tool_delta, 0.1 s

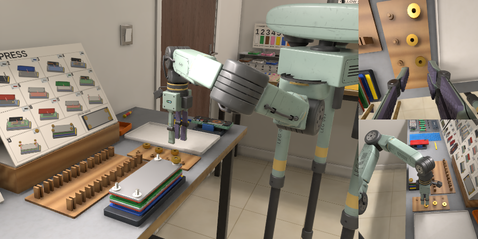R 2 381 1012, 0 100 0, 56 0 83, 35. Base. Camera 1306, 1 31 95, 100 -3 0

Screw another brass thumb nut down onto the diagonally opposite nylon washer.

R504506513499501486500
